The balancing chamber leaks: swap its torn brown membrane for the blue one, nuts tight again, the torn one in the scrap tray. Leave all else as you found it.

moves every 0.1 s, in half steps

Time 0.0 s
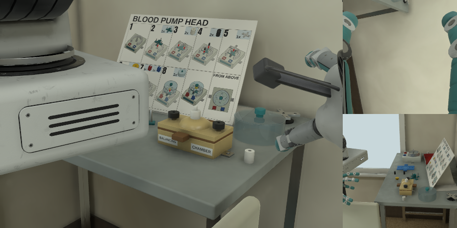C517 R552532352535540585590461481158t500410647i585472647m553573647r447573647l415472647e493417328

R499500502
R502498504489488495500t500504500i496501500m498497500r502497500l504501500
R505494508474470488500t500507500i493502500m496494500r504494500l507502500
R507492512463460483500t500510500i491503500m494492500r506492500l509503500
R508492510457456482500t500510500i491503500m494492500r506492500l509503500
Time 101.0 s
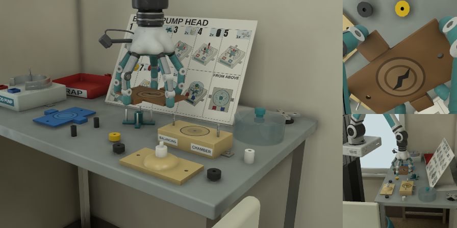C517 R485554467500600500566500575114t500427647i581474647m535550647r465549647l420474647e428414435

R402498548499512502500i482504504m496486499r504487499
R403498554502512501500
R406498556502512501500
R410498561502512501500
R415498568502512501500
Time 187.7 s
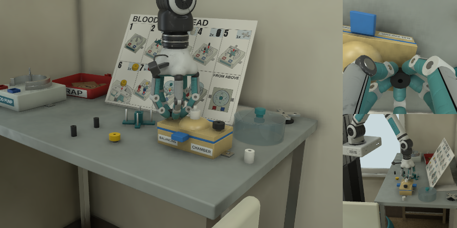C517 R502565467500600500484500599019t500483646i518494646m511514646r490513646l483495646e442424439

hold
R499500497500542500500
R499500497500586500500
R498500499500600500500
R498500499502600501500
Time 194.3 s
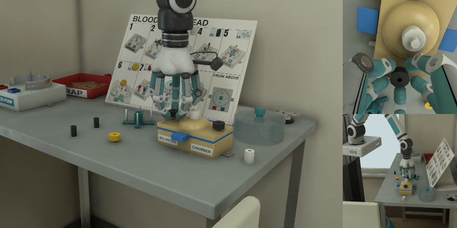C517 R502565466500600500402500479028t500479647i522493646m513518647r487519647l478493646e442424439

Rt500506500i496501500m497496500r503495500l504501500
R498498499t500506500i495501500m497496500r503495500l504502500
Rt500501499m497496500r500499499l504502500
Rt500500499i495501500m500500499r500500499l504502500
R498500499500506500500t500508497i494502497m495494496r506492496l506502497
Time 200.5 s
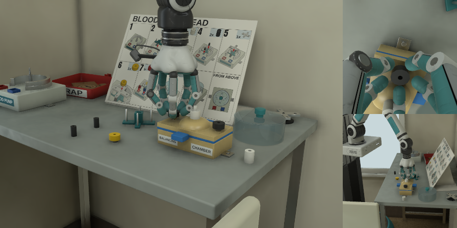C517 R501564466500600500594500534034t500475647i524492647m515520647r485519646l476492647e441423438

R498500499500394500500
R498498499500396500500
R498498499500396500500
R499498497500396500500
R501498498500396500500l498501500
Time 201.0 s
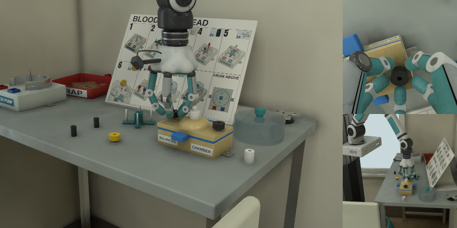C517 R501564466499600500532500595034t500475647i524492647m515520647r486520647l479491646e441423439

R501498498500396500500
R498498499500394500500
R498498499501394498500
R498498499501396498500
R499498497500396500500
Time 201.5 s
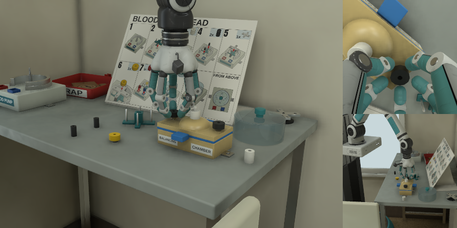C517 R501564466500600500438500578034t500475647i524492647m515520647r486520647l476492647e441423439

R499498497498396499500
R499500497500396500500
R498500499500400500500
R498502499500424500500
R498504499500452500500t500502500i498501500m499498500r501498500l502501500
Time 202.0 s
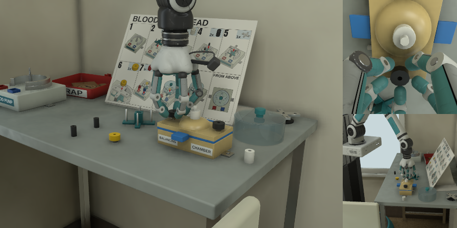C517 R501564466500600500400500495034t500475647i524492647m515520647r486520647l476492647e442424439

R499504497500476500500t500505500i495502500m497496500r503496500l505502500
Rt500505500i495502500m497495500r503496500
Rt500505500i494502500m496495500r503495500l505502500
Rt500505500i494502500m496495500r503495500l505502500
Rt500501500i494502500m499499500r502497500l501500500
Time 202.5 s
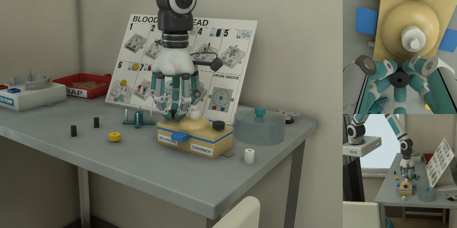C517 R501565466500600500402500479023t500480647i518494647m512516648r489516647l481494648e442424439

R498498499t500504498i494502497m495494497r504494497l507502497
R498500499500508500500t500513493i483505489m488485489r510485489l518506489
R498500499501544498500t500520488i474508481m483477481r516477481l527509481
R498498499501584498500t500522486i472509479m481475478r517476479l529510479
R500496500500602500500t500521487l528510480
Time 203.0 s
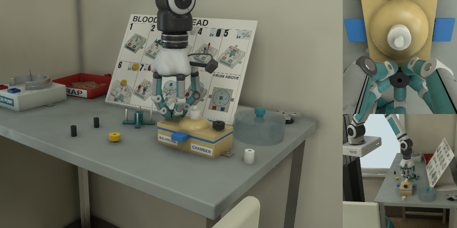C517 R501565466500600500401500512019t500482646i516495646m511513647r490514646l483494646e442424439

R500496500500604500500m481477480
R499496497500604500500
R499496497503604499500
R501496498501604498500
R500496500500606500500
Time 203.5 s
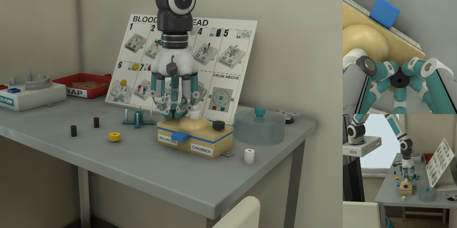C517 R501565466500600500456500590019t500482646i516495646m511514647r490515646l483494646e442424439

R500496500500606500500
R501496498500604500500
R499496497500604500500
R499496497501604498500i472508480m480478480l527511481
R499496497501604498500
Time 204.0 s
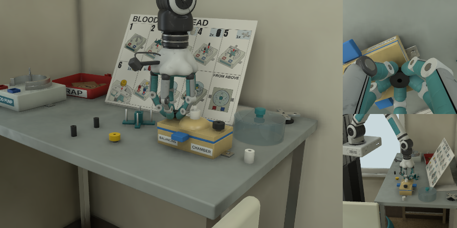C517 R501565466500600499542501591019t500482646i516495646m511514647r490514646l483494646e442424439

R499496497502606501500
R499496497502606501500
R499496497500604500500
R499496497500604500500
R499496497500604500500
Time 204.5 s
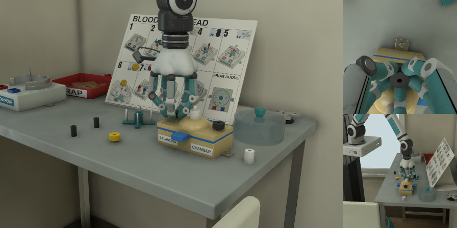C517 R501565467499600500600501504019t500482646i516495646m511514647r490515646l483494646e442424439

R499496497500604500500
R499496497500606500500
R499496497501606498500
R499496497501604498500
R499496497500604500500
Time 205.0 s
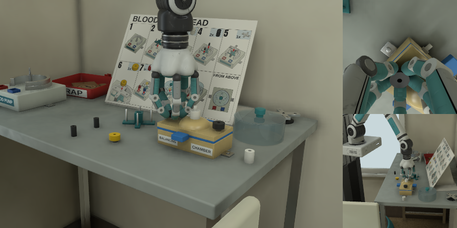C517 R502565467500600500565500424019t500482646i516495646m511514647r490514646l483494646e442424439

R499496497500604500500
R499496497500604500500i472507480m479478480l526512481
R499496497500606500500
R498496499500606500500
R498496499501604498500
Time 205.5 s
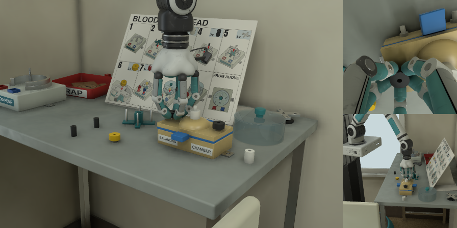C517 R502565466500600500463500407019t500482646i516495646m511514647r490515646l483494646e442424439

R498498499501604498500t500519488i473507481m481478480r516477481l525511482
R498496499500578500500t500510495i486503492m489489492r508488492l513506493
R498496499500534500500t500499500i499500500m499500500r500499500l501500500
Ri501500500m500501500r500501500l499500500
hold
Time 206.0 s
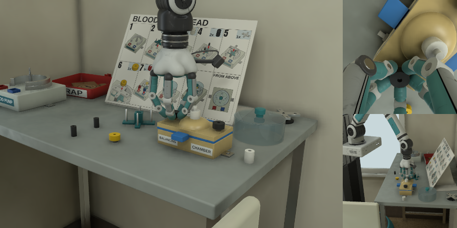C517 R502565466500600500420500440022t500481647i517495647m512515647r489516647l481494647e442424439

Rt500500499i500500499m500500499r500500499l500500499
Rt500499499i500500499m500500499r499500499l499500499
Rt500495499i505498499m503504499r497504499l495498499
Rt500494500i506497499m503505499r496504500
Rt500496501i507497500
R499496497502490501500i507497501m500502500l499500501
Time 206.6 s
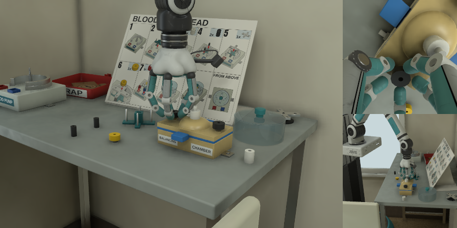C517 R501565467500600500421500439035t500475646i521493645m516520646r485520646l476492646e442424439

R501490496502476501500i508497502
R501490496500448500500
R501496496500418500500i506498502
R499500497500400500500i501500501r500499500
R498498499500396500500i497501500
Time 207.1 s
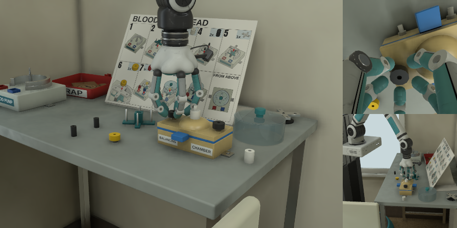C517 R501564466500600500467500406035t500475647i528491647m515520646r485521647l476492647e441423438

R498498499500396500500
R499498497500396500500
R499498497500396500500i498501500
R501498498500394500500
R501500498500394500500m502501501
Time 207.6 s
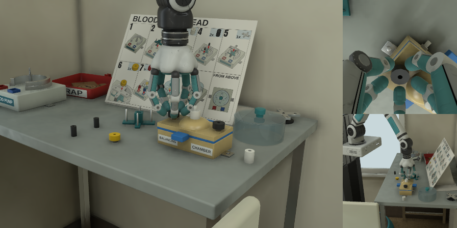C517 R501564466500600500569500427034t500475647i524492647m514520646r485520647l476492647e441423438

R498500499500396500500
R498498499500396500500
R498498499500396500500
R499498497498396499500
R501498498498394499500r501502500
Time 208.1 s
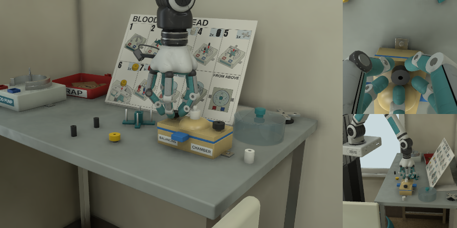C517 R501564466500600500600500507033t500475647i524492647m515520647r485518646l476492647e441423439

R501498498500394500500r500503501
R499498497500396500500
R498498499500396500500
R498498499500396500500
R498498499500396500500
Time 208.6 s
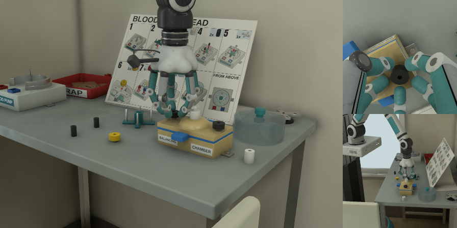C517 R501564466500600500539500592034t500475647i524492647m515520647r485521647l478492646e441423439

R499498497500394500500
R501500498500394500500l498500500
R499500497498396499500l499500500
R498498499498396499500
R498498499500396500500
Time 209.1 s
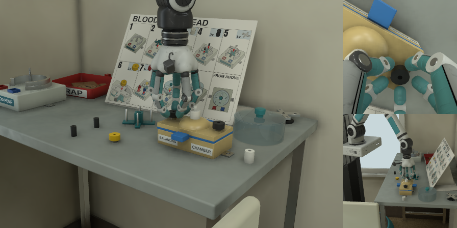C517 R501564467500600500444500583034t500475647i524492647m515520647r485521647l477492646e441423439

R498498499500396500500
R499498497500396500500
R499498497500394500500
R499498497500396500500
R498502499500414500500
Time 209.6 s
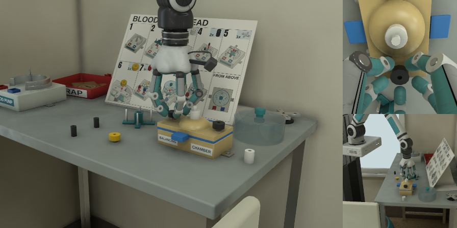C517 R501564466500600500400500500034t500475647i524492647m515520647r485521647l477492646e441423438

R498506499500440500500t500501500i499500500r500499500
R498506499500468500500t500504500i496501500m498497500r502496500l503501500
R499502497500488500500t500505500i495502500m497496500r503495500l504501500
Rt500505500i495502500m497496500r503496500l505501500
Rt500505500i495502500m497496500r504495500l505502500
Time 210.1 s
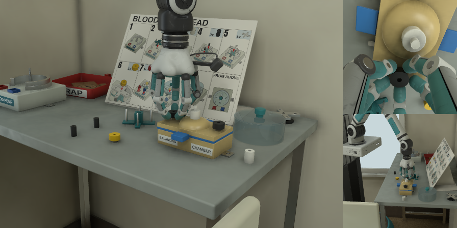C517 R501565466500600500402500478026t500479647i519494647m513517647r488517647l480493647e442424439

Rt500506500i494502500m497496500r504495500l505502500
Rt500500499i499500499m497495499r501499499l500500499
Rt500503499i495501498m498498499r503496498l503501499
R498500499501528498500t500512494i484505491m492489492r510486491l515505492
R500498500501570498500t500519489i475509484m486482485r516479484l524508485
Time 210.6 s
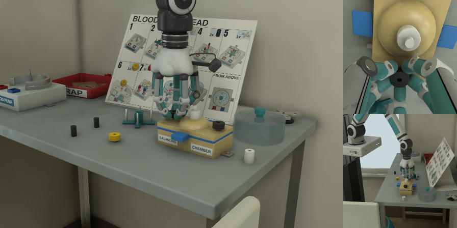C517 R501565466500600500400500494020t500482647i517494647m511514647r489515647l482495647e442424439

R498498499500594500500t500517491i477508486m487483487r515480486l522506487
R498498499500600500500t500517490i476509484m486482486r515479484l523505486
R498498499500602500500t500519489i474510482m484480484r516477482l525505484
R498498499502604501500t500521488i471511480m483478482r518475480l528506482
R498498499502604501500t500521486i470511478m482477480r519474478l529506480
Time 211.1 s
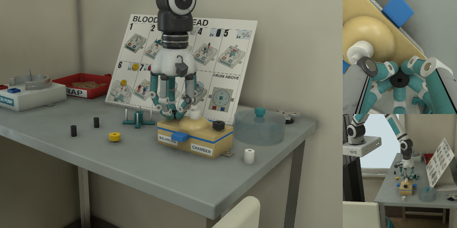C517 R501565466500600500438500579019t500483647i517494647m511514646r489515647l483495646e442424439

R499498497500602500500
R498498499500602500500t500521487i471512479
R498496499500604500500
R499496497500604500500
R501498498500602500500
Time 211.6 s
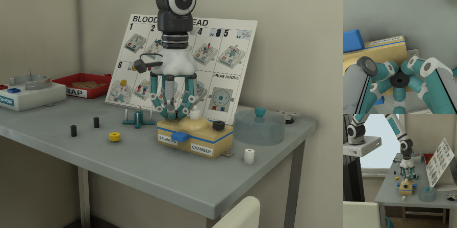C517 R501565466500600500531500595019t500483646i516494647m510514646r489514647l483495646e442424439

R499498497500602500500
R499498497501602498500
R499498497501604498500
R499498497500604500500l529505480
R499498497502602501500
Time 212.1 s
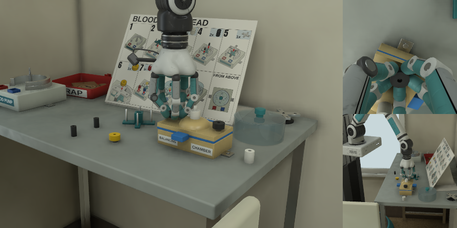C517 R501565467500600500596500528019t500483646i516494647m510514646r489514647l483495646e442424439

R499498497502602501500i472513478
R499498497500604500500
R499498497500604500500
R499498497500602500500
R499498497500602500500
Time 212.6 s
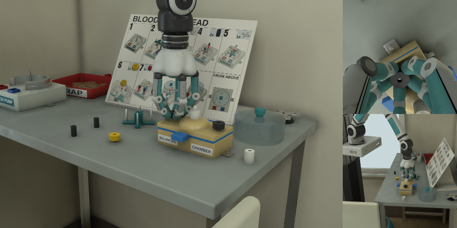C517 R501565467500600500577500436019t500483646i517494647m510514646r489514647l483495646e442424439

R499498497500602500500
R499498497500602500500
R499498497500604500500i472513479m482477480r520475478l529504480
R498498496501604498500
R498498496501602498500
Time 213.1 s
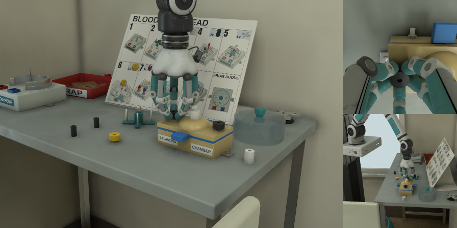C517 R502565466500600500490500400019t500483646i517494647m510514646r489514647l483495646e442424439

R499498497500602500500
R498498499502604501500
R498498499500602500500t500520488i473512480m483478481r519476480l528505482
R498498499500576500500t500510495i486506492m491489493r510488492l514502493
R498498499500534500500t500499500i499500500m500499500r500499500l501500500
